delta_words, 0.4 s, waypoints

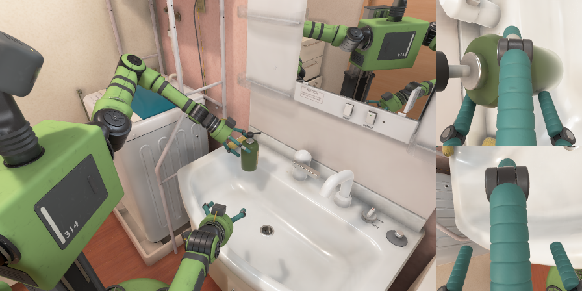R -2 644 522, 24 54 80, 75 42 -51, 102. L 81 608 815, 77 62 -16, -48 39 -79, 79. Camera 734, -3 59 81, 100 4 0

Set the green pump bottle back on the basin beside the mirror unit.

R near 1 L right 35 up 5 away 108 ccw 22 close 11
